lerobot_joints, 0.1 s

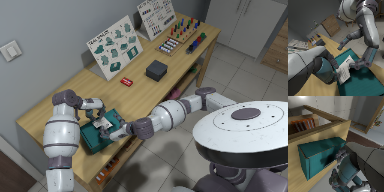R joints 69 35 -69 128 5 -72 -45, 662 2 919, 93 -24 -28, 8 87 -48, 70, tips 21 13 153, 34 103 155, 9 103 154. L joints 84 28 -53 84 90 -84 -55, 743 25 920, 0 0 -100, 19 98 0, 16, tips 21 -40 153, 30 -77 154, 6 -76 155. Torso joints 453. Base. Camera 141 341 1920, 40 -47 -79, -74 -67 2
{"right_j1.pos": 68.7, "right_j2.pos": 35.0, "right_j3.pos": -68.7, "right_j4.pos": 127.9, "right_j5.pos": 4.8, "right_j6.pos": -72.0, "right_j7.pos": -45.0, "right_grip.pos": 59, "right_thumb_x.pos": 21.4, "right_thumb_y.pos": 12.6, "right_thumb_z.pos": 153.4, "right_index_x.pos": 33.6, "right_index_y.pos": 103.4, "right_index_z.pos": 154.6, "right_middle_x.pos": 9.0, "right_middle_y.pos": 103.3, "right_middle_z.pos": 154.5, "left_j1.pos": 84.0, "left_j2.pos": 27.6, "left_j3.pos": -53.3, "left_j4.pos": 84.4, "left_j5.pos": 89.6, "left_j6.pos": -84.4, "left_j7.pos": -55.1, "left_grip.pos": 14, "left_thumb_x.pos": 21.2, "left_thumb_y.pos": -39.5, "left_thumb_z.pos": 153.2, "left_index_x.pos": 29.7, "left_index_y.pos": -76.6, "left_index_z.pos": 154.4, "left_middle_x.pos": 5.9, "left_middle_y.pos": -76.2, "left_middle_z.pos": 154.8, "t1.pos": 453.3, "forward.pos": 0.0, "left.pos": 0.0, "turn_left.pos": 0.0}

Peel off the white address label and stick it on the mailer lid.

{"right_j1.pos": 68.7, "right_j2.pos": 35.0, "right_j3.pos": -68.7, "right_j4.pos": 127.9, "right_j5.pos": 4.9, "right_j6.pos": -71.9, "right_j7.pos": -45.0, "right_grip.pos": 59, "right_thumb_x.pos": 21.5, "right_thumb_y.pos": 12.2, "right_thumb_z.pos": 153.4, "right_index_x.pos": 33.6, "right_index_y.pos": 103.7, "right_index_z.pos": 154.6, "right_middle_x.pos": 9.0, "right_middle_y.pos": 103.3, "right_middle_z.pos": 154.5, "left_j1.pos": 82.4, "left_j2.pos": 27.2, "left_j3.pos": -53.7, "left_j4.pos": 84.3, "left_j5.pos": 88.5, "left_j6.pos": -83.0, "left_j7.pos": -55.8, "left_grip.pos": 14, "left_thumb_x.pos": 20.9, "left_thumb_y.pos": -39.5, "left_thumb_z.pos": 153.0, "left_index_x.pos": 29.7, "left_index_y.pos": -76.5, "left_index_z.pos": 154.4, "left_middle_x.pos": 5.9, "left_middle_y.pos": -76.9, "left_middle_z.pos": 154.7, "t1.pos": 453.4, "forward.pos": 0.0, "left.pos": -0.2, "turn_left.pos": 0.0}
